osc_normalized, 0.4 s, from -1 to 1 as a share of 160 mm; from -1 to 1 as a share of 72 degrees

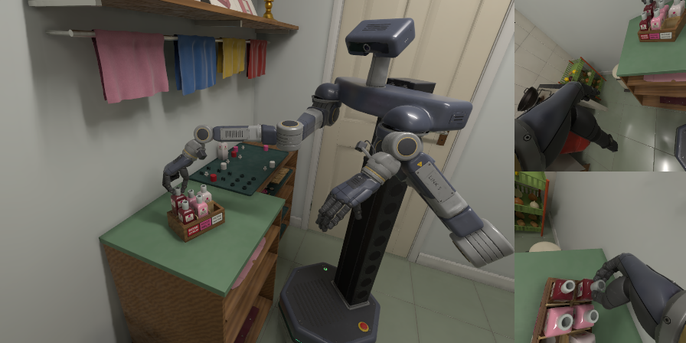R 717 -105 173, 1 1 -100, 100 6 1, 15, tips 15 30 124, 23 59 125, 7 60 125, -10 43 56, -22 41 51. L 294 294 264, 0 0 -100, -100 0 0, 96, tips 15 12 123, 21 -106 124, 4 -106 125, -13 -107 122, -28 -104 102. Base. Camera 677 765 678, -26 -85 -45, -96 28 4

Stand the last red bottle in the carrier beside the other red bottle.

[0.002, 0.000, -0.184, 0.000, 0.000, 0.000, 1.00, 0.000, 0.000, 0.000, 0.000, 0.000, 0.000, 0.000, 0.000, 0.000, 0.000, 0.000, 0.000, 0.000, 0.000, 0.000, 0.000, 0.000, 0.000, 0.000, 0.000, 0.000, -1.00, 0.000, 0.000, 0.000, 0.000, 0.000, 0.000, 0.000, 0.000, 0.000, 0.000, 0.000, 0.000, 0.000, 0.000, 0.000, 0.000, 0.000, 0.000]
